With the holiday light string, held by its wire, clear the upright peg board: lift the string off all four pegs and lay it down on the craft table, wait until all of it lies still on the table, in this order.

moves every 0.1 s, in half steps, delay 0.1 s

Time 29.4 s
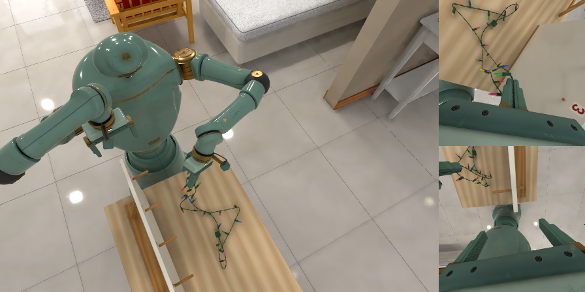C562 R424696360500600500418500443110e365669329 L478742346470588463441452435001e538699424

L512598545513532489500
L518600535511534488500
L530600516511534488500
L538598500509532487500
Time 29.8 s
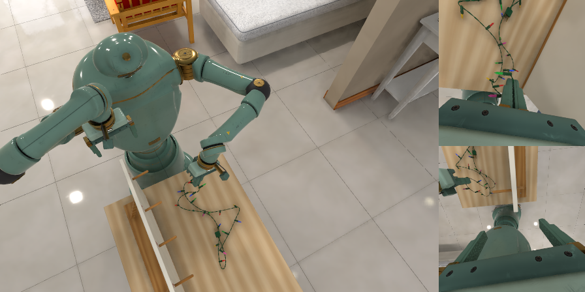C562 R424696360500600500418500443110e365669329 L483764353470593479422463449001e539711425

L543598487509532487500
L546594477507530488500
L550590470505526487500
L549586468504524488500
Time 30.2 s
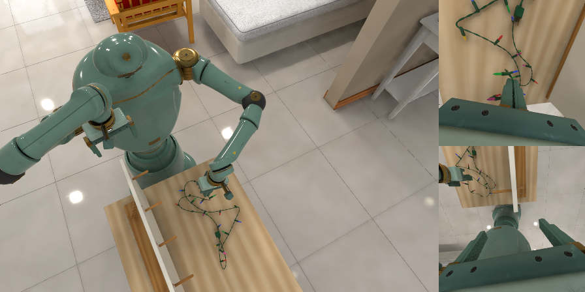C562 R424696360499600500418500443110e365669329 L493786348475596491409473467001e535722419

L540570472502518492500
L531552476501512494500
L524538481501510494500
L517528486500506496500
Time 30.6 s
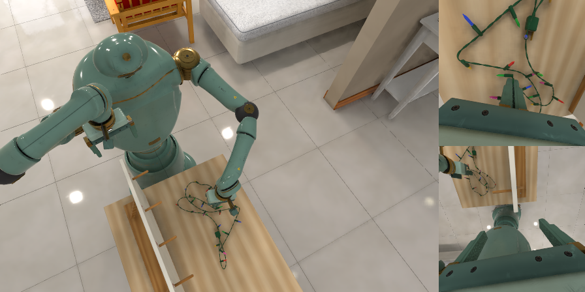C562 R424696360499600500418500443110e365669329 L500799343478598496405478478001e529730414

L509514491499502497500
hold
hold
hold
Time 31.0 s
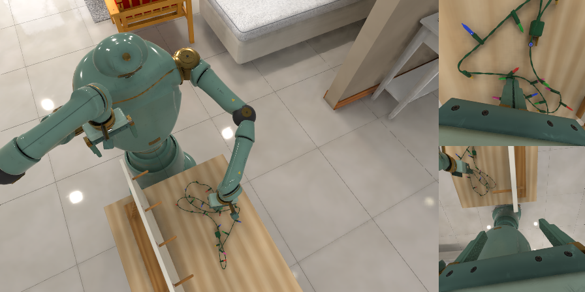C562 R424696360499600500418500443110e365669329 L501801341479598496404479479001e528731413

L500498500
hold
L500498500
L500496500
